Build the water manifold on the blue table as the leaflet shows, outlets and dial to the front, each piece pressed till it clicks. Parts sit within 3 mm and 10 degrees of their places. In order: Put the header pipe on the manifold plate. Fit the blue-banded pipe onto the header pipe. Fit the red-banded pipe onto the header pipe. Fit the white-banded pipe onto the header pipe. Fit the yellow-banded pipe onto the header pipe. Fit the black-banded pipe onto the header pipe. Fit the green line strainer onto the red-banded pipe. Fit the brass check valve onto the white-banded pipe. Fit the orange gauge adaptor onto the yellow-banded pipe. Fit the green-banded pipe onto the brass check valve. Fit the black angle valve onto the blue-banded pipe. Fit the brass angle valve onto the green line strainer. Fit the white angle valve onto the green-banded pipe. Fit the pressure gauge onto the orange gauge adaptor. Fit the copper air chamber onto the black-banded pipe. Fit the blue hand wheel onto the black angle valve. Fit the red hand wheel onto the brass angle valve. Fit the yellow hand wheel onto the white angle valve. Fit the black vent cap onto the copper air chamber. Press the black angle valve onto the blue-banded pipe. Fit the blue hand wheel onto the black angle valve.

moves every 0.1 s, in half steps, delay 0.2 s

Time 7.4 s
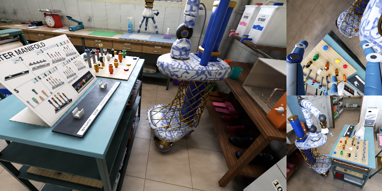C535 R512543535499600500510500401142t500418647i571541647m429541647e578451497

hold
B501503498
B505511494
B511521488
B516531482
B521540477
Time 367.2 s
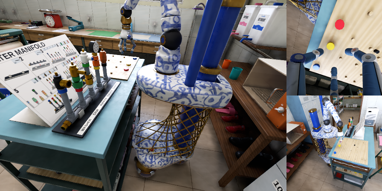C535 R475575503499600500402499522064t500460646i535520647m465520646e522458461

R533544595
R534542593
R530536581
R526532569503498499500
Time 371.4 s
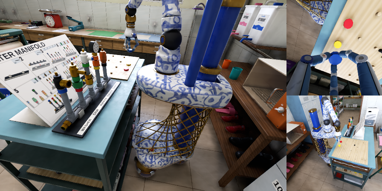C535 R481570501500600501402500519030t500480645i522511646m477512646e526456456

R481460401498498499500
R483460402i474491486m520487488
R481460399t500515493i473490486m521486488
R481460399497498501500
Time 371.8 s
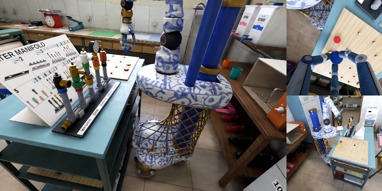C535 R477562480500600501402500518025t500483644i521510645m482513644e531452440

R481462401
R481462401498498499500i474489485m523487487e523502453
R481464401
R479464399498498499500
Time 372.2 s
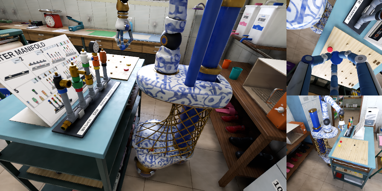C535 R473553458500600501401499517025t500484644i519511646m480511645e539452428

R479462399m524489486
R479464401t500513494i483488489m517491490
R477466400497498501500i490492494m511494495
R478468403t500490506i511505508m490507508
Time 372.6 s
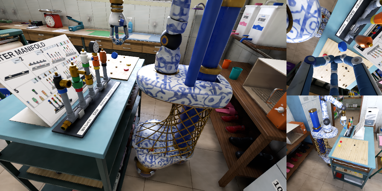C535 R469545436500600501401500516000t500493640i504505638m493503638e543452420

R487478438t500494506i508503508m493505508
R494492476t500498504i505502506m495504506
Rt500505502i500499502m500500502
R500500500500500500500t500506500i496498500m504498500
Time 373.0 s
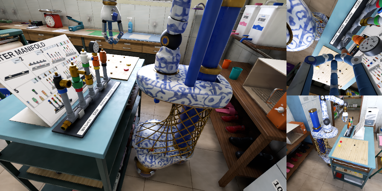C535 R466539418500600501401499515009t500487645i511506645m488507644e544452420

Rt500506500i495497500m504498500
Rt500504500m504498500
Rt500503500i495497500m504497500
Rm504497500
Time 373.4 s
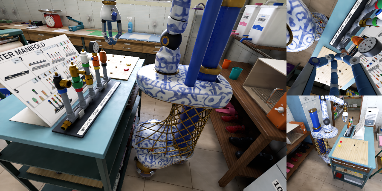C535 R465539417500600501401499515003t500493647i509505647m489506647e543452420

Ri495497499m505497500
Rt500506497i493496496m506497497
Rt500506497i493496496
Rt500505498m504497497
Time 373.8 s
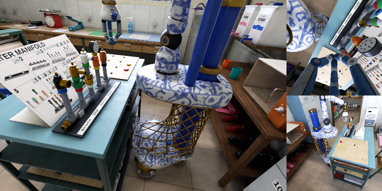C535 R465539417500600501401499515000t500494648i507504648m492504648e543452420

Rt500505497m505497497
Ri493495496
R503508510t500503498i496497497m503498498
R508524531t500488501i508504500m492505500
R514542554t500474500i523513500m478513500
R518558573500502500500t500468499i528516499m473515500
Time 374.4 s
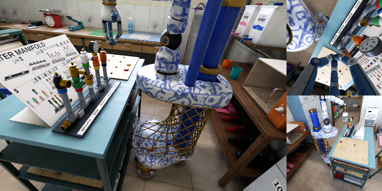C535 R466540419500600501401499515000t500493647i507504648m492505647e543452420

R520566580500504500500i521512499
R518570583t500489499
R517570583500502500500
R514572584500502500500i502501500
